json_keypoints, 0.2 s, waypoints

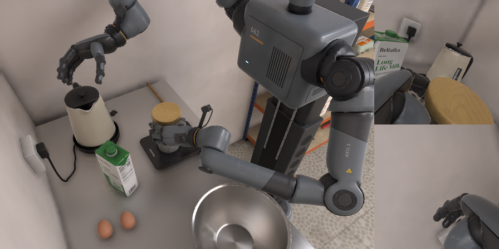R 633 -150 413, 55 69 -47, 78 -62 0, 78, tips 17 -1 123, 28 94 125, 6 94 124, -17 94 121. L 420 -112 151, -19 -86 -48, -98 22 0, 93, tips 18 9 123, 29 -102 125, 6 -99 125, -17 -97 121. Camera 682 470 830, -34 -59 -73, -86 51 -1
{"right": {"points": [566.9, -233.3, 469.0, 594.4, -119.6, 413.0, 671.2, -180.8, 412.6], "thumb": [16.8, -0.7, 123.5], "index": [27.9, 93.8, 124.8], "middle": [5.6, 94.1, 124.4], "ring": [-16.8, 94.1, 120.9]}, "left": {"points": [443.2, -9.6, 208.0, 365.1, -100.2, 150.7, 475.2, -124.7, 150.4], "thumb": [18.2, 9.1, 123.1], "index": [28.6, -101.8, 124.6], "middle": [5.6, -98.5, 124.8], "ring": [-17.1, -97.3, 120.9]}}

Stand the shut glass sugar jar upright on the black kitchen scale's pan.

{"right": {"points": [567.9, -234.1, 468.7, 595.4, -120.4, 412.7, 672.2, -181.6, 412.2], "thumb": [17.2, -0.1, 124.0], "index": [27.7, 94.0, 124.8], "middle": [5.6, 93.9, 124.4], "ring": [-16.6, 93.9, 120.9]}, "left": {"points": [444.2, -10.5, 205.3, 364.4, -100.4, 148.6, 476.0, -125.4, 146.5], "thumb": [18.2, 9.5, 123.2], "index": [28.6, -102.5, 124.8], "middle": [5.6, -100.0, 124.8], "ring": [-17.1, -99.8, 120.9]}}
